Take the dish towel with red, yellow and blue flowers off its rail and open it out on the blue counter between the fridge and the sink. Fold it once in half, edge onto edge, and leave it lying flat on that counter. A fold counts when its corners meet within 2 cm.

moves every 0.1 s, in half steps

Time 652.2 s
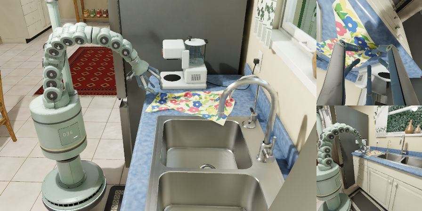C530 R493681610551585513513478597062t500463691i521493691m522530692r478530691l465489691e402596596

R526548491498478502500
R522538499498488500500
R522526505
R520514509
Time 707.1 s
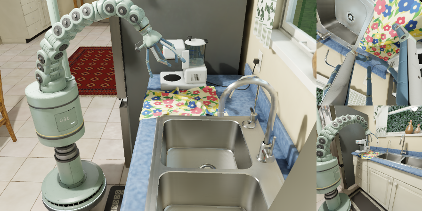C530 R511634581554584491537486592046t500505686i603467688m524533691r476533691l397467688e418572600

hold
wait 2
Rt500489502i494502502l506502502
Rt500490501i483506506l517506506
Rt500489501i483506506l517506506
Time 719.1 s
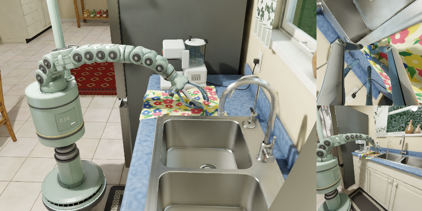C530 R550681567571569486508512599054t500457692i520493690m509512689r475534691l461487692e444618586

Ri512496501m507510502
Ri512496501m507510502
Ri512496501m507510501
Ri512496501m507509501
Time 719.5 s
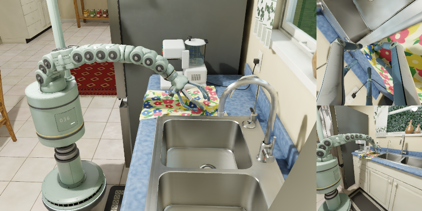C530 R550681567571569486508512599068t500456692i536488692m518525692r473537691l456486692e444618587

Ri510497500m507509500
Rm507509500
Rm506508500
hold
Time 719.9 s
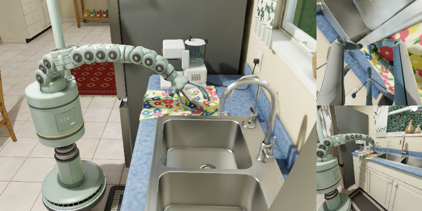C530 R550681567571569486508512599077t500456692i544486692m526536692r473537691l456486692e444618587

hold
R500506506492492510500i498501500m499499500r501499501l501500500
R500514508485484519500e522534507
R500522504489488518500r501499500
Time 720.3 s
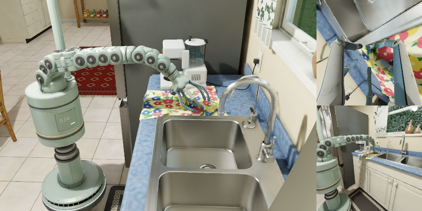C530 R550682568567573486501518598077t500456692i542486692m526536692r474536692l457486692e446621587

R498526500496494510500l501500500
R498522500498498502500
R500522502
R500514500
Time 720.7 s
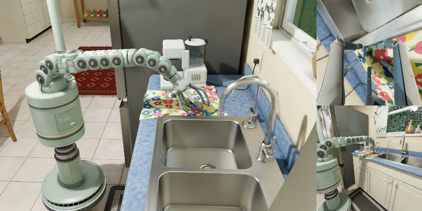C530 R550687568565575486498520598075t500456692i541487691m526535692r474536692l458486692e448625587

hold
Rm501501500
Ri502499500
Rm501502500
R498506500t500505500i496501500m497496500r503496500l505502500
R496508502
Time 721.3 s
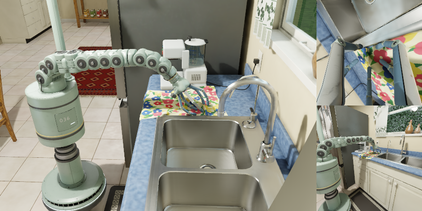C530 R550688567564575486498520598069t500459692i538488691m523532691r475534692l460487692e447625587

R496508502t500505500i496501501r503496500l505502500
R496506502t500505500i496501501m497497501r503496500l505502500
R498504500t500506500i496501501m498497501r503496500l505502500
R498504500t500505500i496501501m498497501r503496500l505502500
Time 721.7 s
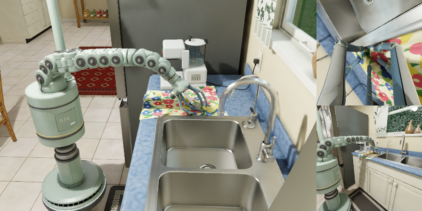C530 R549689568564575486498520598055t500466692i530490691m519526691r479529692l467489692e447624587

R498504500t500505500i496501500m497496500r503496500l505502500
R496504500t500505500i495502500m497496500r503496500l505502500
R496504500t500505500i495502500m497496500r503496500l505502500
R496504500t500505500i496501500m497496500r503496500l505502500
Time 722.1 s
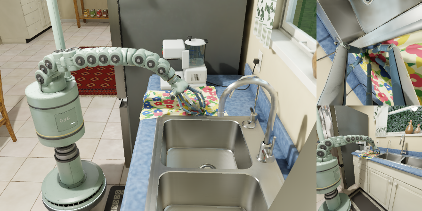C530 R548690568564575486498520598042t500473692i524492691m515521691r483524692l473491692e446623587

R498504500t500505500i496501500m497496500r503496500l505502500
R498504500t500505500i496501500m497496500r503496500l505502500
R496504502t500505500i496501500m497496500r503496500l505502500
R496504502t500505500i496501500m497496500r503496500l505502500
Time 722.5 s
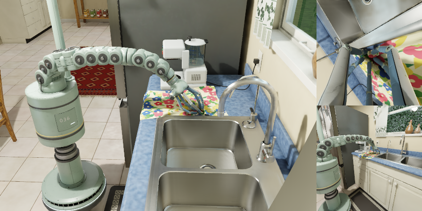C530 R547691568564575486498520598029t500480692i519494691m511516691r487518692l480493692e446622587

R496504502t500505500i496501500m497496500r503496500l505502500
R496504502t500505500i496501500m497496500r503496500l505502500
R496504502t500505500i496501501m497496500r503496500l506502500
R498504502t500505500i497501501m497496500r503496500l506502500
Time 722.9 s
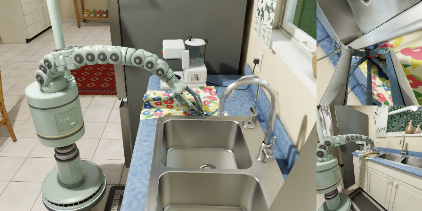C530 R546691568564575486498520598016t500487692i512496691m508510691r490513692l487496692e445621588

R498502502t500505500i496501501m497496500r503496500l506502500
R496502502t500505500i496501500m497496500r503496500l506502500
R496504500t500505500i495502500m497496500r503496500l506502500
R496504500t500506500i494502500m496495500r503496500l506502500
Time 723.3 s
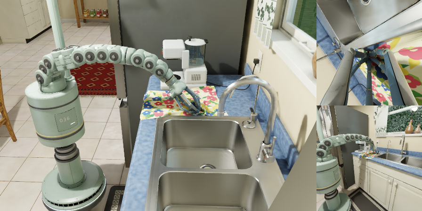C530 R546692568565575486498520598007t500492692i510497692m506508693r494509692l492497693e445620588

R496506500t500506499i494502499m496494499r503495500l507502499
R496508500t500508499i492503499m495493499r504495500l508503499
R496510500t500508499i491503498m497496498r504494499l509503498
R496510500t500509499i490503498r505493499
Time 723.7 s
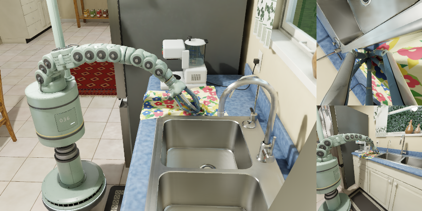C530 R545692569565575486498521598004t500494694i509497694m506508694r495507694l493498695e444619588

R496512500t500508498i495502498r506492498
Rt500508496i492503496m496494497r504494497l510503496
Rt500520490i476508488m486480489r514481488l526509487
Rt500532483i461513477m476467478r523468477l541513475
Rt500538478i451516468m470459469r528461469l551517465
hold
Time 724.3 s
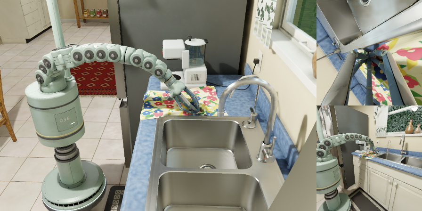C530 R545692569565575486498521598000t500497693i507498693m505507692r498503692l494498694e444619588

Rm471460470
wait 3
Rt500527485i463512479m478469480r520472480l540513476
Rt500493498i495502496m495493495r496506499l493498499
hold
Rt500493498i493502496l493498499
Rt500490500i491503495m493491495r495507500l493498499
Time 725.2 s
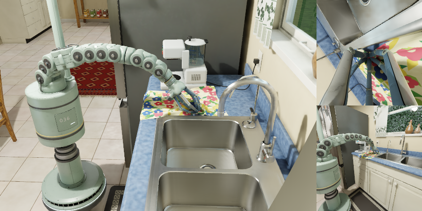C530 R545692569565575486498520598007t500490690i508497692m505507691r494508691l488496693e444619588

Rt500489501r495507500l493498499
Rt500488501i490503495r494508501l493498499
Ri490503495r494508501l493498499
hold
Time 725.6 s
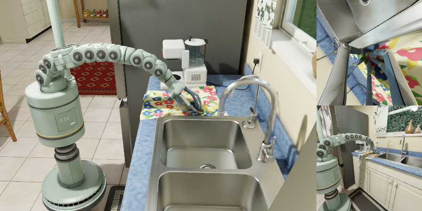C530 R545692569565575486498520598024t500476691i508498691m505507691r487518691l479493692e444619588

hold
hold
R488488501
R478470501
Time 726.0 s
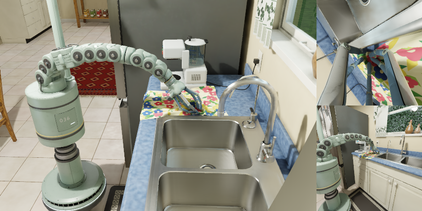C530 R544692569564575486498520598027t500475691i508497691m505507691r485520691l476492691e443618589

R474456499
R476460501
R484476503
hold
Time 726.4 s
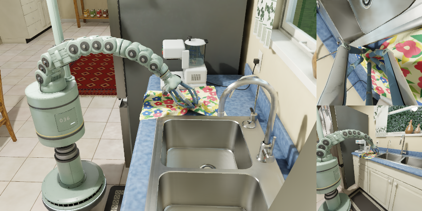C530 R539684569565575486498520598027t500475691i508497691m505507691r485521691l476492691e439609590

hold
hold
hold
hold
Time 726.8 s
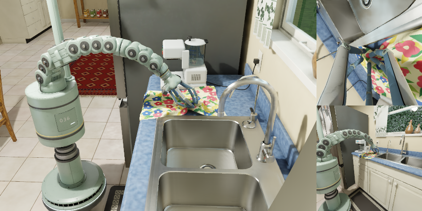C530 R539684569564575486498520598027t500475691i508497691m505507691r485521691l476492691e439609590

R480482497502504504500
R458468494502508508500
R446464493502510510500
R448476494503510512500
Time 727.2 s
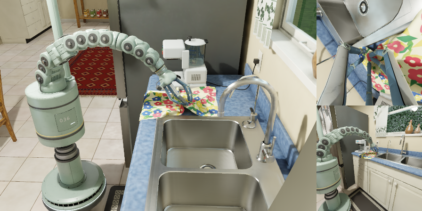C530 R530678568560578483502519598027t500475691i508497691m505507691r485521691l476492691e436601592

R448484492504512510500
R446494489504512510500
R446496489502512510500
R444500489502512510500
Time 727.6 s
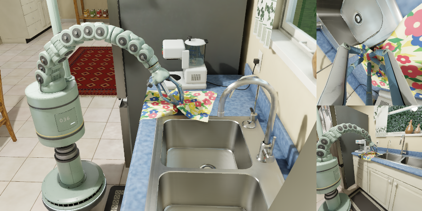C530 R518677565553583480510517598027t500475691i508497691m505507691r485521691l476492691e431594595

R447502487504512508500
R453498488504510508500
R455510488502510508500
R459518488502510506500
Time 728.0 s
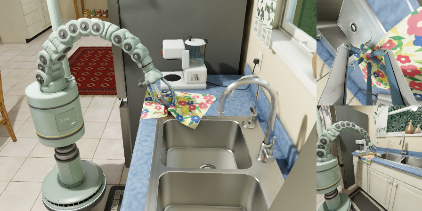C530 R508679563547585478516516597027t500475691i508497691m505507691r485521691l476492691e426589597

R461522488502508504500
R465526488502508504500
R478520493
hold
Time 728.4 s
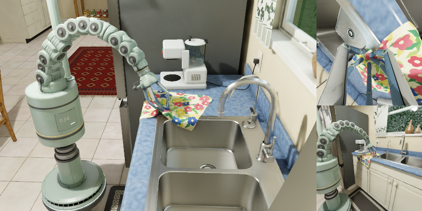C530 R502683561545586477520515597027t500475691i508497691m505507691r485521691l476492691e424589597

R498502500
hold
hold
hold
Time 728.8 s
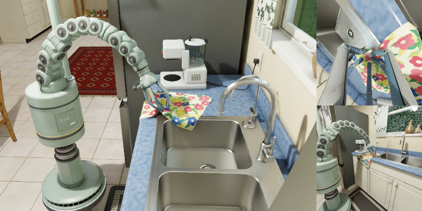C530 R502683561545586477520515597027t500475691i508497691m505507691r485521691l476492691e424589597

hold
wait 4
R516504511500496500500
R529508519498492500500
R535510522498492498500
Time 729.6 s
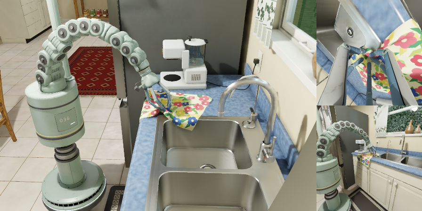C530 R505684563545586478517516597027t500475691i508497691m505507691r485521691l476492691e426591597

R533510520498492496500
R529514517500492498500
R527518517500492498500
R525518515500492498500
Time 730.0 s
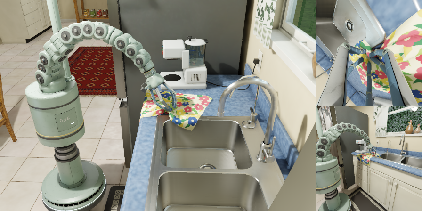C530 R511687567548586480512516598027t500475691i508497691m505507691r485521691l476492691e430595597

R525520513500492498500
R526522511500492498500
R520522509500494496500
R510516504
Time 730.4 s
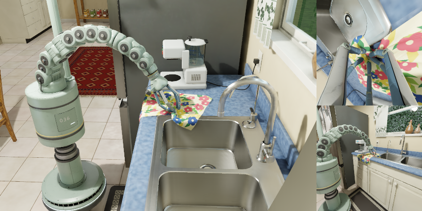C530 R516691569550585482507516598027t500475691i508497691m505507691r485521691l476492691e433599597

hold
hold
hold
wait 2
Ri507498499m505507500
